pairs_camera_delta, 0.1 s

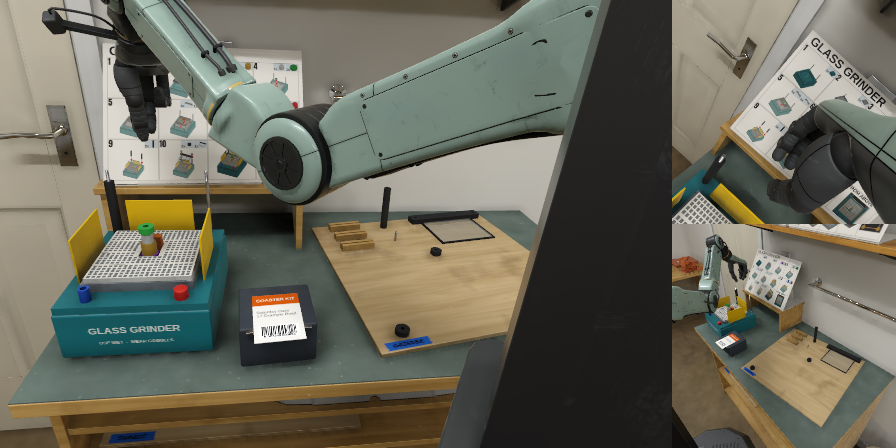R -340 -172 762, -7 88 48, -29 -48 83, 24, tips 19 34 149, 31 77 150, 8 78 150, -13 49 79. Base. Camera 509, 5 -90 -44

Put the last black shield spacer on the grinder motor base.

position x=+56 y=+11 z=+13 rotation rx=-0.6 ry=+0.4 rz=-0.8 grip=-1 thumb thumb_x=+0 thumb_y=+0 thumb_z=+0 index index_x=+0 index_y=+0 index_z=+0 middle middle_x=+0 middle_y=+0 middle_z=+0 ring ring_x=+0 ring_y=+0 ring_z=+0 | base forward=+0 left=+0 turn_left=+0.0
